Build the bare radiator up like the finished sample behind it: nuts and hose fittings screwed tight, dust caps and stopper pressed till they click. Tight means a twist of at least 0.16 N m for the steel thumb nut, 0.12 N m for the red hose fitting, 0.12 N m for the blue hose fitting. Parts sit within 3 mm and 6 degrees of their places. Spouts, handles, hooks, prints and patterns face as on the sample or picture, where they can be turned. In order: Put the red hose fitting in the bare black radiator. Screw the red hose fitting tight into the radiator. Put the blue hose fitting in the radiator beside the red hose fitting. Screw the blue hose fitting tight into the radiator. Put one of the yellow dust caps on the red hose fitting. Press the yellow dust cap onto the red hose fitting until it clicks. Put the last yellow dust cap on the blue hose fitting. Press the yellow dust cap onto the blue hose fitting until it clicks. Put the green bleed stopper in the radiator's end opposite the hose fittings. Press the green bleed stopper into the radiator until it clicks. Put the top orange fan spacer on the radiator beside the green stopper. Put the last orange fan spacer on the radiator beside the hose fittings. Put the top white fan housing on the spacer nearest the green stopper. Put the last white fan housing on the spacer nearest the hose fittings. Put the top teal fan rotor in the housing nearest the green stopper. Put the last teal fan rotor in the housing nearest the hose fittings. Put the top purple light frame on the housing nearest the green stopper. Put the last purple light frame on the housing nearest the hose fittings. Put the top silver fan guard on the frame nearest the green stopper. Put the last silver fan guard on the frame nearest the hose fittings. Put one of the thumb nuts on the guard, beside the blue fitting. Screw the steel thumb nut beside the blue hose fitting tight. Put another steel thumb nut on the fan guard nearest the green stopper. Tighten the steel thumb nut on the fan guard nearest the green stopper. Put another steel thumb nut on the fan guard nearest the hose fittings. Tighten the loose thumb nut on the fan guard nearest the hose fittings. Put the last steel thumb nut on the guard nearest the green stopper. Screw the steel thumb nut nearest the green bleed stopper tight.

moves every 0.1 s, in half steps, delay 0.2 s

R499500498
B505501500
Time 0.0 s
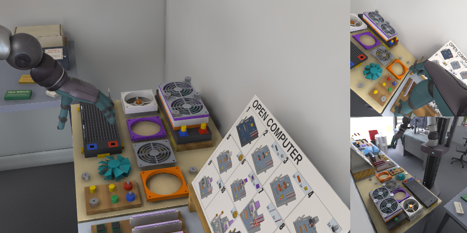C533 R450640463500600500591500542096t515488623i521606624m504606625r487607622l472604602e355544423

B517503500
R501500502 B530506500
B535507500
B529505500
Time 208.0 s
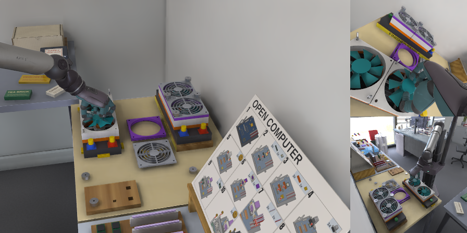C533 R443690541499600503599500517020t517522607i517570608m506544565r490542557l478541552e358597480

R500526497
R500524497
R500516497
hold
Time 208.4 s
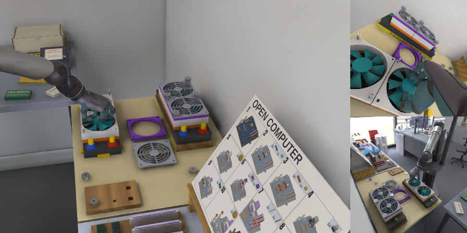C533 R443694542499600507599500517020t517522607i517570608m506544565r490542557l478541552e358597481

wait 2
R499500498i501496498
Rt500501500i500499500
Rt500499500i500501500
Rt500496500i500503500
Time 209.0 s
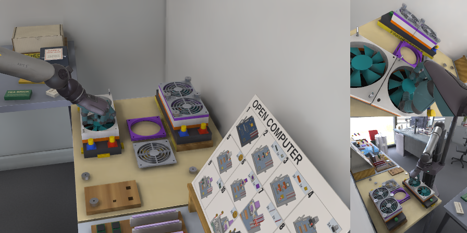C533 R443696541499600507599500517020t517522607i517570608m506544565r490542557l478541552e359598483

Rt498495500i499505500
Rt499497500i499505500m500500502r500500502l500500502
Rm500499504
Rt500499500
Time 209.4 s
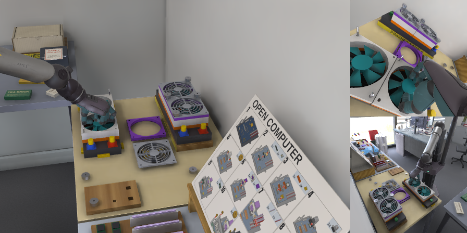C533 R443697542499600507599500517025t517519607i517573608m506544565r490542557l478541552e359598483

R498496497m500500502r500499501l500499501
R499488498r500499501
R500478497
R511458501497500500500m500500501r500500502l501500501
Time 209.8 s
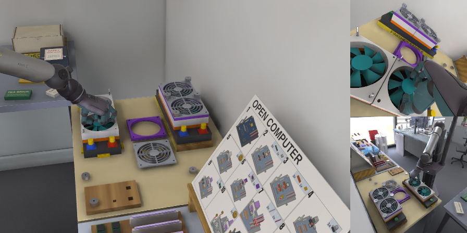C533 R443696541499600507599500517027t516518607i516576608m506543568r490541560l478541554e359598483

R521442504494500499500m500500503r500500502l501500502
R531432507492500499500m500500504r500500504l500500502
R533432510490500500500m500500504r500499503
R529442508492500499500r500500502l500500502
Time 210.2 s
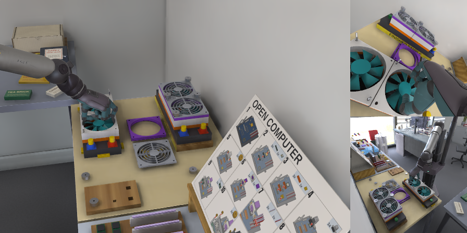C533 R444691542499600506599500517027t516517607i516576608m506544570r490541562l479540555e359597481

R522456506494500499500m500500502r500500502
hold
Rl500500501
R502496499
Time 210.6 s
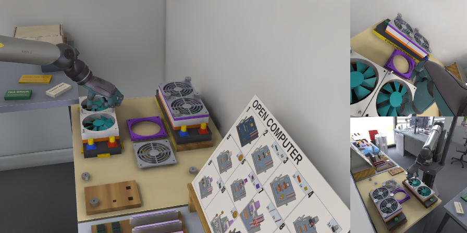C533 R449681543500600501599500517027t516517607i516576608m506544574r490540565l478540558e360597481

Rl500499501
hold
Rl501499501
Rt500499501i500502501m500500501l501500500
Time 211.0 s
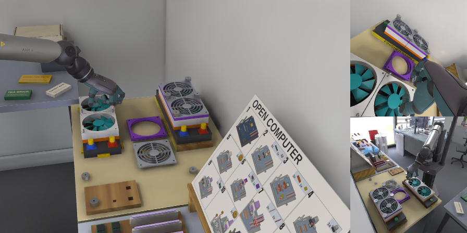C533 R450680544500600500599500517027t516517607i516576608m506544574r490540566l478540559e360597481

Rt501491509i500513505m499504512r500499505l501500501
Rt502475513i501534506m498525534r498509529l500500515
Rt500460507i503544500m498565538r496544548l497520540
Rt498457491i505538493m499579520r496579536l492561539
Rt497470487i504522492m500558501r495581509l490583509
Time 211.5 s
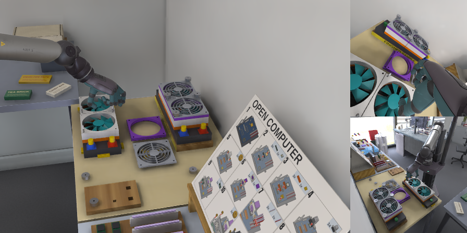C533 R450680544500600501599500517061t517502618i516600615m505555599r490542584l479538569e360597481

Rt498485490m500526493r502549491l491565485
Rt501492494m500510496r502519491l499527484
Rt501497497r503506496l501508492
R504500499t501507506i501488510m500491509r501490509l504492508
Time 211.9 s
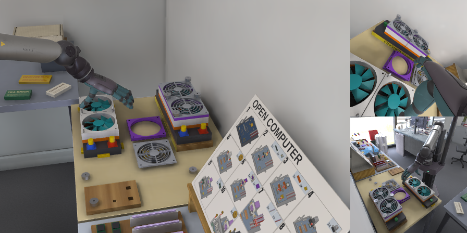C533 R450680544500600501599500517096t514466609i520630607m504624611r485625608l469616593e360597481

R514502502t500512508r500489509l502490509
R532506508t500511508i500487510m500487509r500488509l502489510
R552508515499498498500t500509506i500486509m500487508r500487508l500489508
R574514523499496498500i500487508m500488507r500488507l500489508
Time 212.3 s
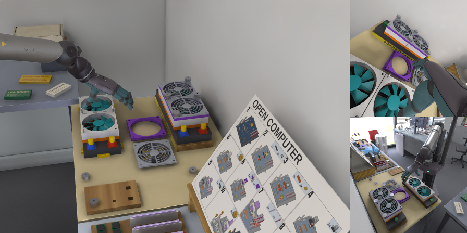C533 R451680544500600501599500517096t515472614i521620616m504619618r488620614l472614595e361598482

R593518531499494498500t500504502i500486506m500488504r500488505l500490507
R604526535500494500500t500503502i500485503m500488502r500488502l501492505
R607536536500494500500t500506503i500488501m500489500r500489501l501493504
R596546532500494500500t500508504i500491499m500487500r500487500l501491504
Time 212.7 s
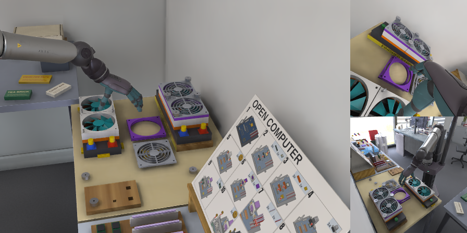C533 R463683549500600499598500519096t515480619i521603625m504605625r488605621l472602604e367601491

R575556525502494499500t500511504i500498499m500495500r500495500l500497502
R551558516t500511503i500496500m500494500r500495500l500497501
R526550507502496499500t500509502r500497500l500498501
R511534501t500508501
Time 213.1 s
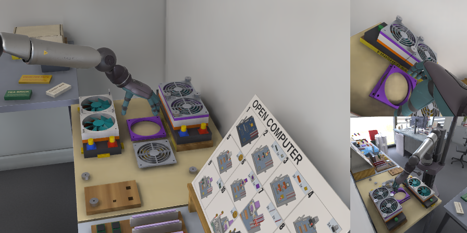C533 R478691554500600499597501522088t515490623i521592625m504593625r488593622l473594608e380609500

Rt500506500
R500506497t500505500
Rt500504500
Rt500502500i500499500
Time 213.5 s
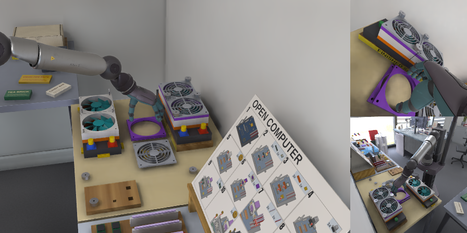C533 R481696555500600500597500524075t515500624i521590625m504589625r488590621l473592608e384612503

Rt500506500i500497500m500498500
R499500498t500502500i500499500m500499500
R499510498i500501500m500501500
R499522498m500501500
R499532498
R499538498
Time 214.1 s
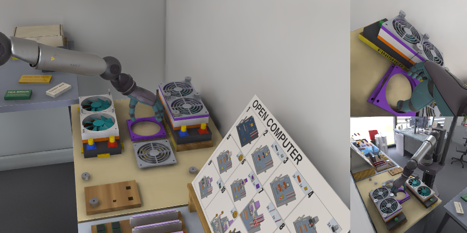C533 R481697555500600500597500524068t515505624i521588625m504588625r488590621l473592608e384612503

R499532498
R498522497
R493508495
R488502494
